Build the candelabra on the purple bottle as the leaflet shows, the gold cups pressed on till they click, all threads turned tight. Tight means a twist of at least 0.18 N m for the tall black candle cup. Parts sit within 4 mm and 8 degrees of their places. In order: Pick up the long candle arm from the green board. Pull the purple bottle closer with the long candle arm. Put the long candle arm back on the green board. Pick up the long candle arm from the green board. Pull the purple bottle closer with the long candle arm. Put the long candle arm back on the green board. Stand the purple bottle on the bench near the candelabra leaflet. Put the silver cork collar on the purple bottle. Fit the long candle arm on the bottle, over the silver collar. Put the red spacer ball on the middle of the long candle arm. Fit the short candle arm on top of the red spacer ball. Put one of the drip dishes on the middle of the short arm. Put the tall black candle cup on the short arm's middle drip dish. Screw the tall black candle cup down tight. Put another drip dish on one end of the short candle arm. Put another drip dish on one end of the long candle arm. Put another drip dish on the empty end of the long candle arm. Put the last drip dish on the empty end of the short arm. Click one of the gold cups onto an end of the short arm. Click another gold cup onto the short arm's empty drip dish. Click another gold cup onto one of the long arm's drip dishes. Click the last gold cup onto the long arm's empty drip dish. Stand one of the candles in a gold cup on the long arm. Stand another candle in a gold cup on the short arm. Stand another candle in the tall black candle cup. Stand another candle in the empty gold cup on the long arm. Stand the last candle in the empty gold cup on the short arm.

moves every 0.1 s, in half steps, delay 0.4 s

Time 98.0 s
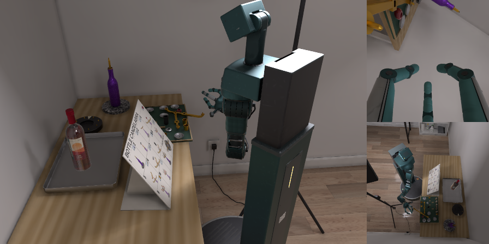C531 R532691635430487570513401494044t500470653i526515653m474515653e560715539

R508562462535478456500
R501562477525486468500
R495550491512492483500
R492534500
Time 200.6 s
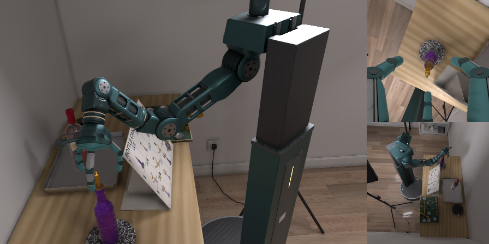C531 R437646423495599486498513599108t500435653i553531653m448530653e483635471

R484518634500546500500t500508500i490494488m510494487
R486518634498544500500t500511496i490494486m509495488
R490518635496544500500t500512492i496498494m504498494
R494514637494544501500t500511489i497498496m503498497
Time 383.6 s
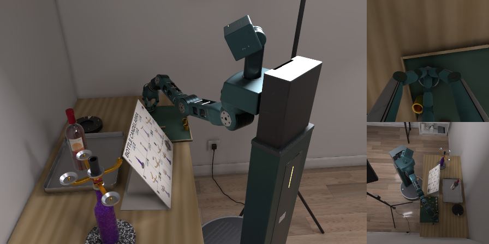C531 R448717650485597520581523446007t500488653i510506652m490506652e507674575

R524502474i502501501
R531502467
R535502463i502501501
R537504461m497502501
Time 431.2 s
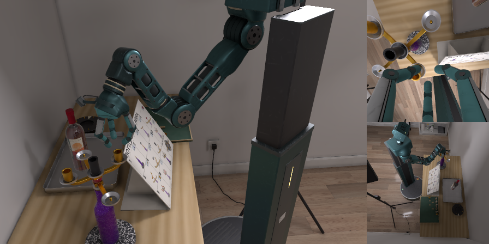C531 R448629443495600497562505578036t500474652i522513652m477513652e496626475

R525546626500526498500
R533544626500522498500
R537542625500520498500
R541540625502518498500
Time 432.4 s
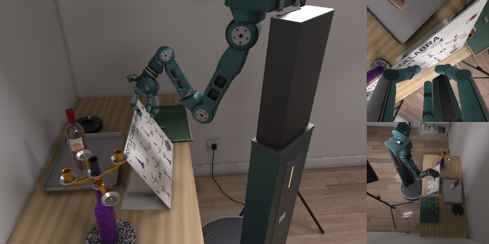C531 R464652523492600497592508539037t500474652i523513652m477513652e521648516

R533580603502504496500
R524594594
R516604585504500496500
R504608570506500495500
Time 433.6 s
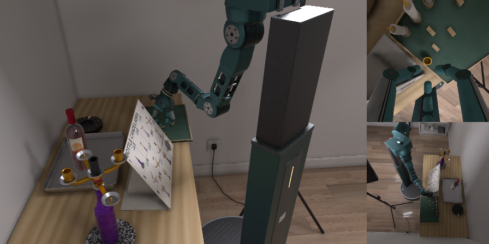C531 R476700574500600499594501533037t500474652i523513652m477513652e534649529

hold
hold
hold
R500502498
hold
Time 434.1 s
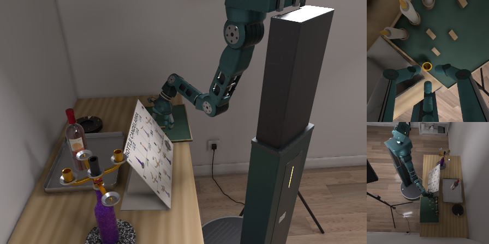C531 R474703575500600500594500534037t500474652i523513652m477513652e532649529

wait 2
R500510500
R498522498
R498536498
R498542500
R500538500
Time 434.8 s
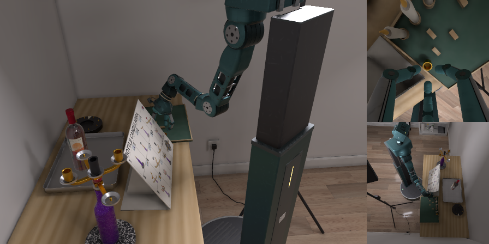C531 R474704574500600500594500534037t500474652i523513652m477513652e533649529

R500530500t500503500i498499500m501499500
R500520500t500505500i496498500m503498500
R500512500t500505500
Rt500505500i496498500m503498500
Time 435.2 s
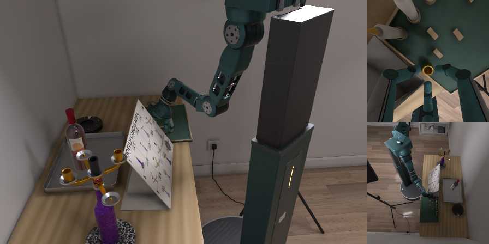C531 R474710574500600500594500534037t500474652i523513652m477513652e532649529

R500502500t500505500i496498500m503498500
Rt500505500i496498500m503498500
Rt500505500i496497500m503498500
Rt500501499i498499499m501500500
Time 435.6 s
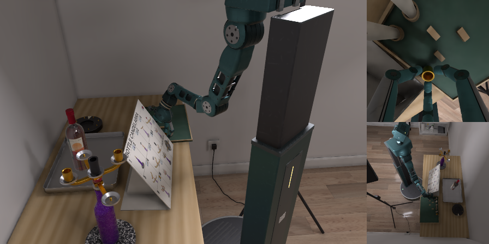C531 R474715574500600500594500534030t500478652i520511652m479512652e532648530

Rt500510495i487492493m512493494
Rt500519489i476486484m523487486
Rt500525485i469482477m530483479
R500496500i470483478
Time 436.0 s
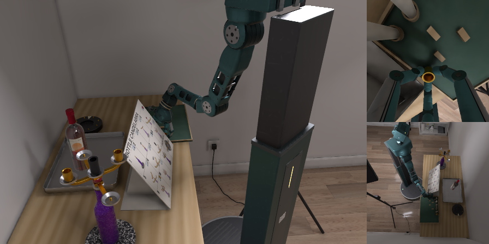C531 R474715574500600500594500534023t500482653i517510653m481511652e532648530

R500482500
R500460500498500502500t500518490i477487485m522487486
R502428498496500504500t500516492i479488487m520488488
R503402494495502507500
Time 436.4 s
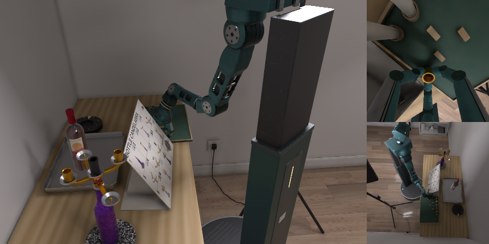C531 R474715574500600500594500534019t500484652i516509652m483510651e532648530

R505382486495504509500t500519490i476486484m523487486
R506376475495506509500t500521488i473484481m526485483
R505376461497508506500t500524486i471483478m528484480
R502378450496508504500
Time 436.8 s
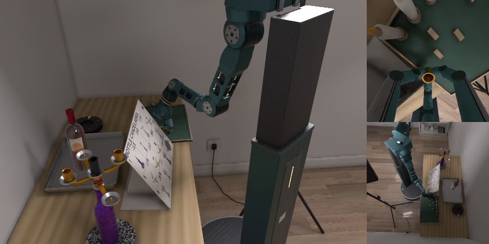C531 R474707574498600499594502534019t500484652i516509652m483510651e533649529

R498388434496508502500i471483479
R491398420498506502500
R483412405500502502500
R474426394500498502500
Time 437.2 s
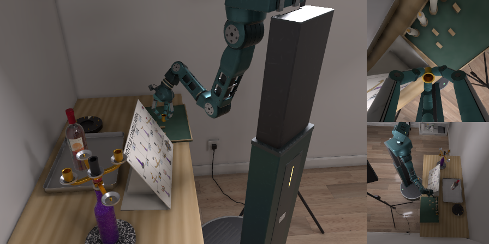C531 R475682569492600497595508530019t500484652i515509652m483510651e534649528

R468440384502496502500
R461452381502492500500
R459460379502490500500t500521488i474485482m525485483
R457466379502488502500t500522487i472484480m527485482
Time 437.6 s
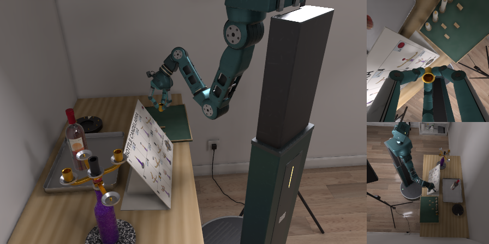C531 R473661554490599497596511526019t500484652i515509652m483510651e532649525

R457472377504486502500t500517491i478487487m521488488
R457474379504484502500i478487486m521488487
R459474377502484500500i479488487m520488488
R461474377502484500500t500518491i477487486m521488487
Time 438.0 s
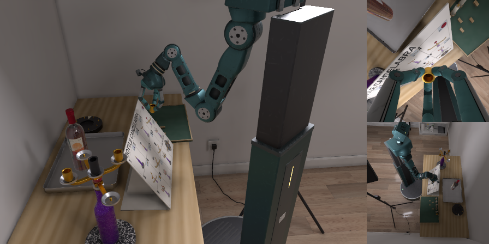C531 R466650530489599499594511531019t500484652i515509652m483510651e524648519

R463472377502482502500
R465468379502480502500
R471462378500478502500t500520489i475485483m524486485
R477458378500476502500t500518490i477487485m521488487
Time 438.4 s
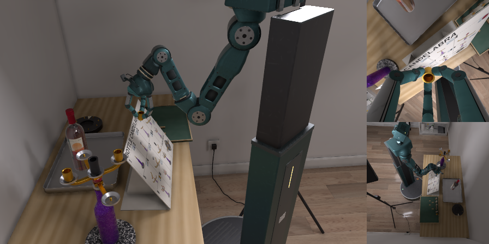C531 R457645504489599501591510541019t500484652i516509652m483510651e514645509

R485454379498476502500t500520489i475485483m524486485
R489452378498474502500t500522487i472484480m527484482
R495454378500472500500t500524486i471483478m528484480
R501458377500470498500i471483479
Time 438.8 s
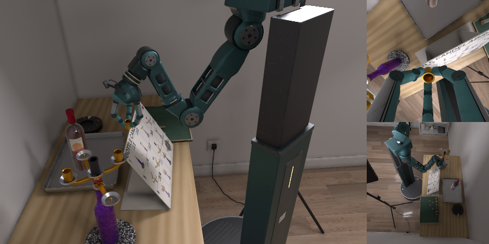C531 R450638479488599502584509554019t500484652i516509652m483510651e504639495

R507466375500466496500
R509480373500464496500m528484481
R510498371501462494500
R513512372503462492500
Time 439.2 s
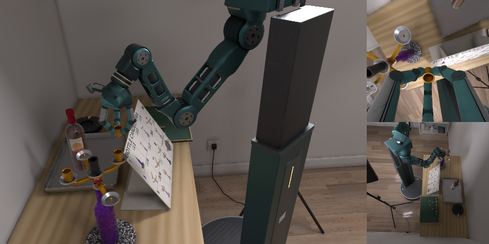C531 R447629453488599500573509568019t500484652i515509652m483510651e498630480

R511526381503464490500
R510536393501468492500
R508538415499474494500
R506534433500480496500
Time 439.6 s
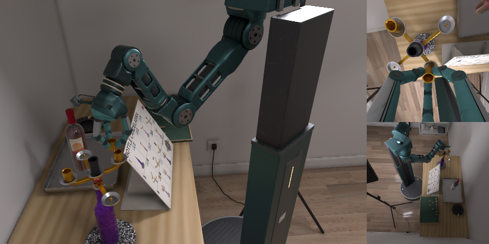C531 R449625427492600499554505584019t500484652i515509652m483510651e496620466

R504526455500486496500
R501518472498490498500
R499510488
Rt500518490i477486485m522487486
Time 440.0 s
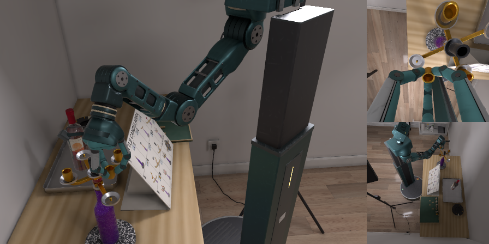C531 R452631404499600501533500594019t500484652i515509652m483510651e497613457

R500500500t500516491i479487487m520488488
hold
R500502500i479487487
R498512502
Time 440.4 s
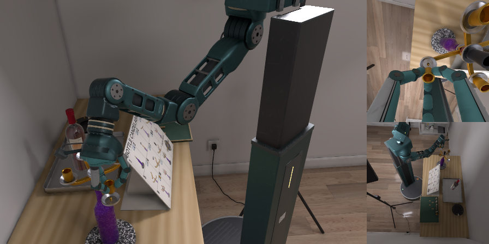C531 R452635397501600501526499597019t500484652i515509652m483510651e498610454

R496524502
R496528502
R498526502
R500520502500500502500
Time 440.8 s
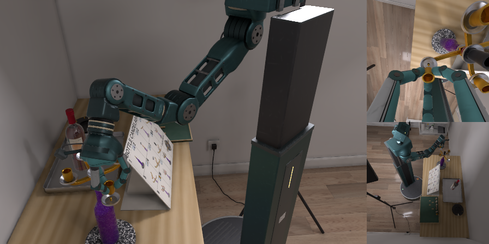C531 R452635397500600500526500597019t500484652i516509652m483510651e498610454

R500518500
R500518500
R500520502
R500526502t500519490i476486484m523487486
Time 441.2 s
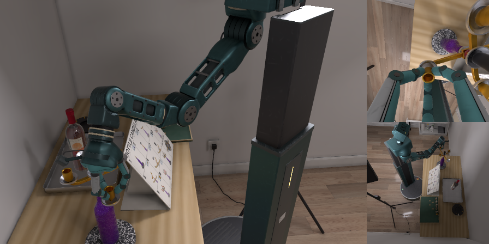C531 R452641397500600500526500597019t500484652i516509652m483510651e498612455

R500532500t500521489i474484482m525485484
Rt500523487i471483479m528484481
R500518500i472483480
R502502502
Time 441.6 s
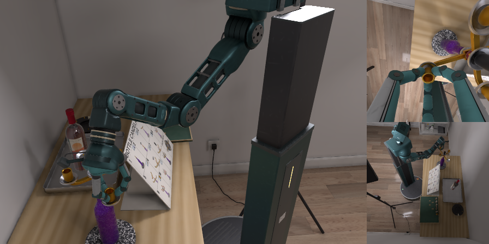C531 R452642397499600499526501597019t500484651i515509651m483510651e499614456

R500490502
R500488500
R500490500t500518491i478487486m521487487
Rt500516492i481488488m519488489
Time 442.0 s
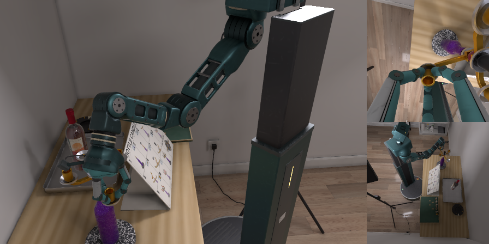C531 R452644397499600500526501597018t500484651i515508651m484509651e499614456

Ri480488488m519488489
Ri480488488
hold
R500492500
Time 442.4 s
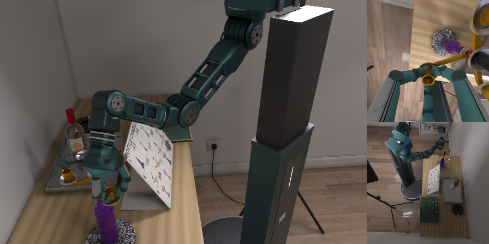C531 R452643397500600500526500597018t500484651i515509651m484510651e499614456

R500480500
R500472500
R500472500
R500480500
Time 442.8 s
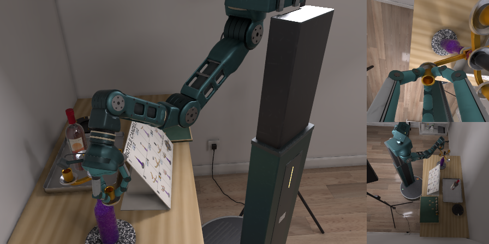C531 R452643397500600500526500597019t500484651i515509651m483510651e499614456

R500490500
hold
hold
hold
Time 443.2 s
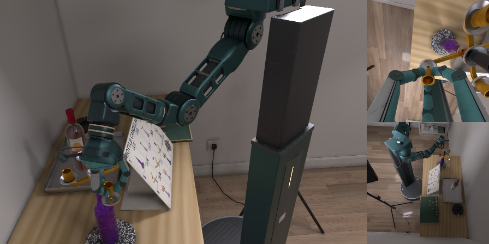C531 R452637397500600500526500597019t500484651i515509651m483510651e498612455

R500514502
R498526502500500498500
R498530502
R498522500i481487488m519488488
R500520500
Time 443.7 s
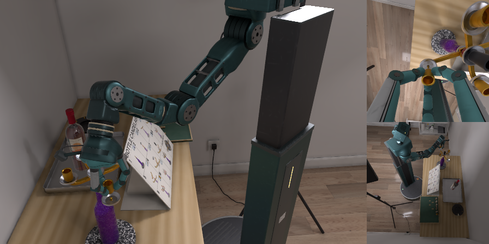C531 R452637397500600500526500597019t500484651i515509651m483510651e498611455

R502518500i481487488m519487488
R502520502t500518491i479486487m521487487
R500518500t500516492i481487488m519487488
R500524500500500500500t500518490i478486486m522486486
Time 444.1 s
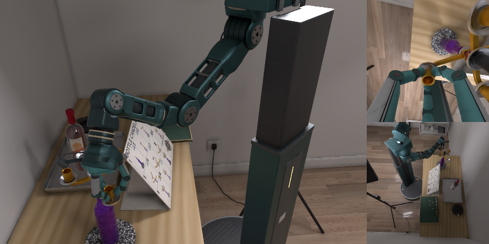C531 R451642398501600500526500597019t500484651i515509651m483510651e498613456

R500528500t500521488i475484483m525484483
R500528500t500523486i473483480m527483481
R498522502t500523487i472484480
R498508502
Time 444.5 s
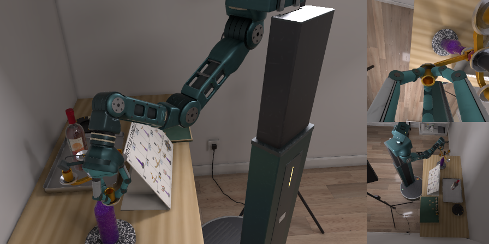C531 R452644397500600499526501597018t500484651i515509651m484509651e499614456

R498496502
R498494500
hold
Rt500520489i474485483m525485484
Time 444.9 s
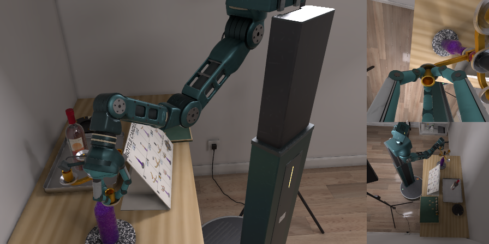C531 R452645397499600499526501597018t500485651i515508651m484509650e499615456

Rt500523487i472484480m528484481
Rt500518491i478487486m522487487
R498498502500498500500t500506497i492495496m508495496
Rt500499500i501500500m499500500
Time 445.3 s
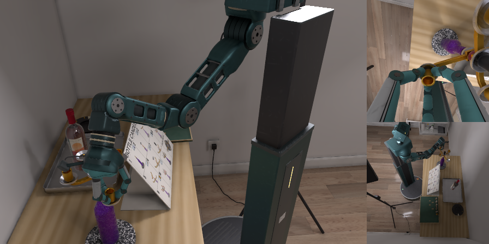C531 R452644397500600500526500597018t500484651i515508651m484509651e499614456

R500498500500498500500t500499500
R500500500500498500500t500499500i501501500m499501500
R500500502500496500500t500498500i501501500m499501500
R500498502t500493500i504502500m496502500
R500482500t500491500i506503500m494504500
